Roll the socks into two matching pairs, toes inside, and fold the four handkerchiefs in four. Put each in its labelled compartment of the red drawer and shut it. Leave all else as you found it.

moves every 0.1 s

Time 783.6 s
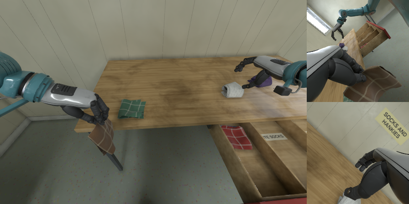C545 R587561348492586550486450585059t515510624i521584625m504584625e621569250 L457567300520598504404521483000t516463625i522449626m509448626e368556263 E500545

B469473493
B476479495
B484486497
B493494499
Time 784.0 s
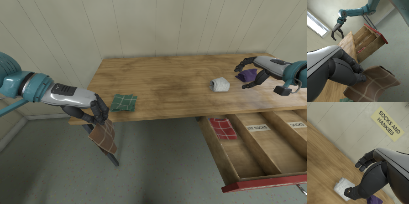C545 R587561348492586550486450585059t515510624i521584625m504584625e622570249 L457567300520598504404520483000t516463625i522449626m509448626e370556262 E500545

B498495499
B497488498
B492476496
B488465495
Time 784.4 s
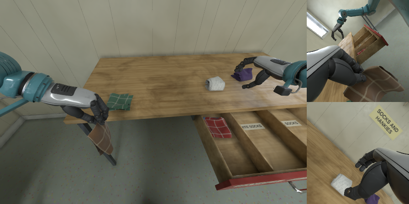C545 R587561347492587550486450585059t515510624i521584625m504584625e621569249 L457567300520598504404521483000t516463625i522449626m509448626e368556262 E500545

B485456493
B483449492
B481444491
B480441491
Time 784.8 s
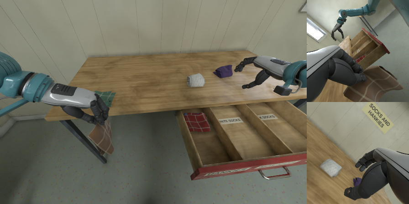C545 R587561347492587550486450585059t515510624i521584625m504584625e619569249 L457567300520598504404521483000t516463625i522449626m509448626e367556262 E500545

B480440491
B480440491
B481442491
B483447492
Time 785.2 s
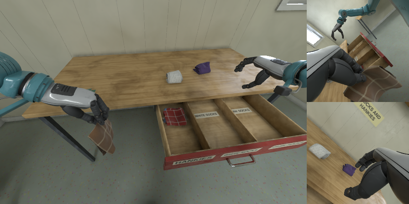C545 R587561348492586550486450585059t515510624i521584625m504584625e619569249 L457567300520598504404520483000t516463625i522449626m509448626e367556262 E500545

B485454493
B487461494
B490470495
B493480496
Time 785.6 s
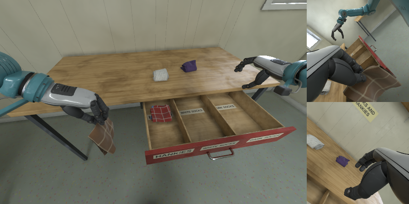C545 R587561348492586550486450585059t515510624i521584625m504584625e621569249 L457567300520598504404520483000t516463625i522449626m509448626e369556262 E500545

B497491498
hold
hold
hold
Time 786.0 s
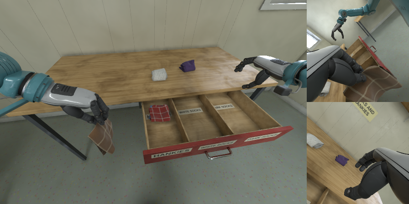C545 R587561347492587550486450585059t515510624i521584625m504584625e623569248 L457567300520598504404521483000t516463625i522449626m509448626e371556261 E500545

hold
hold
hold
hold
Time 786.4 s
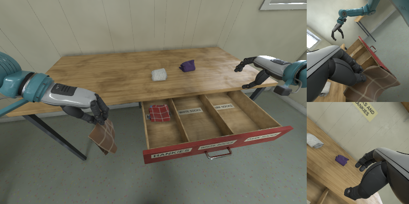C545 R587561347492586550486450585059t515510624i521584625m504584625e623569248 L457567300520598504404521483000t516463625i522449626m509448626e370556261 E500545

hold
hold
hold
hold
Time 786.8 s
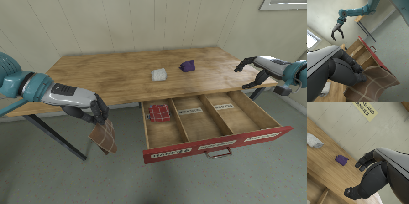C545 R587561347492586550486450585059t515510624i521584625m504584625e623569248 L457567300520598504404521483000t516463625i522449626m509448626e370556261 E500545

hold
hold
hold
hold
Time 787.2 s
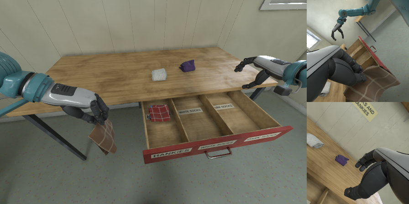C545 R587561347492586550486450585059t515510624i521584625m504584625e623569248 L457567300520598504404521483000t516463625i522449626m509448626e370556261 E500545

hold
hold
hold
hold
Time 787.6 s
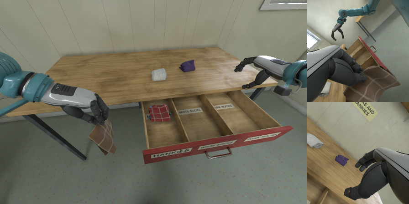C545 R587561347492586550486450585059t515510624i521584625m504584625e623569248 L457567300520598504404521483000t516463625i522449626m509448626e370556261 E500545

hold
hold
hold
hold
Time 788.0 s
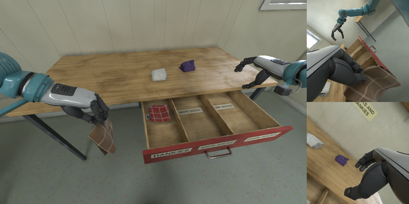C545 R587561347492586550486450585059t515510624i521584625m504584625e623569248 L457567300520598504404521483000t516463625i522449626m509448626e370556261 E500545

hold
hold
hold
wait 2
L506502502500496501500
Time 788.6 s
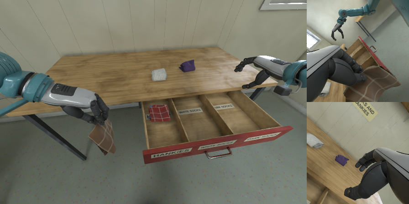C545 R587561347492586550486450585059t515510624i521584625m504584625e623569248 L457567300520598504404521483000t516463625i522449626m509448626e370556261 E500545

L511503505499492502500
L515504506498489502500
L516505506498488502500
L517506506499487502500
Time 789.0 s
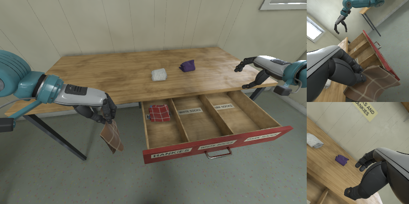C545 R587561347492587550486450585059t515510624i521584625m504584625e623569248 L463569303517599504407517469000t516463625i522449626m509448626e374557266 E500545

L518506506499487503500
L519506506498486503500
L520505507498485503500
L520506507498484503500
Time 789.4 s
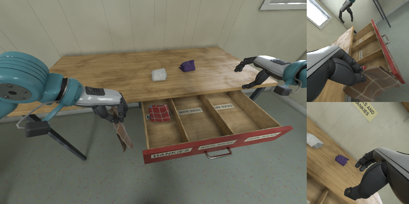C545 R587561347492587550486450585059t515510624i521584625m504584625e623569248 L470572305511599504414512450000t515463625i522449626m509448626e381558276 E500545

L520506506498483503500
L521506505498483503500
L521506505499483503500
L521507506498483504500
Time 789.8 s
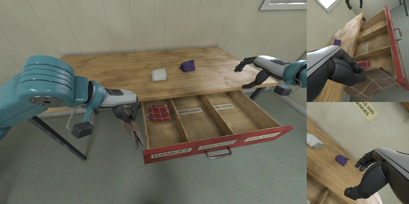C545 R587561347492587550486450585059t515510624i521584625m504584625e623569248 L479574308506600504429507430000t515463625i522449626m509448626e392558286 E500545

L521506505498482504500
L522505503498482502500
L522505500498482501500
L523505497497482501500e536491517
